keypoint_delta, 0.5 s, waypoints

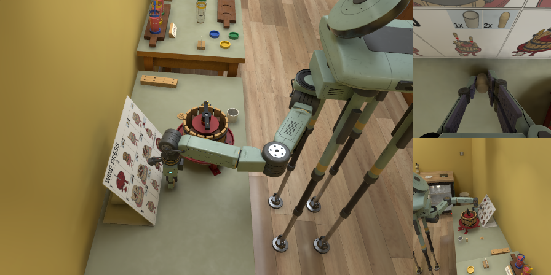R -67 1147 781, 0 100 0, 3 0 100, 22. Base. Camera 1180, 5 74 67, 100 -6 0

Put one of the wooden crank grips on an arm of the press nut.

R507317570501500521500500479 B500500500
